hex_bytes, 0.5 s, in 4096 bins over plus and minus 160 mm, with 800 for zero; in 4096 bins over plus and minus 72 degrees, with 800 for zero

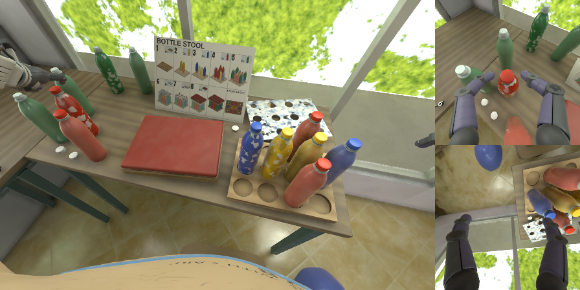R 448 261 171, 7 99 13, -90 0 44, 126, tips 0 -74 146, 0 74 147. L -532 341 497, -34 64 69, 90 0 44, 46, tips 0 32 146, 0 -31 147. Base. Head 9 53. Camera 1389, 0 80 60, 100 0 0

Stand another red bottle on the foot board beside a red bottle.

800800800800800800000800800800800800800752807906800800800C08800790800800868806800800800800800
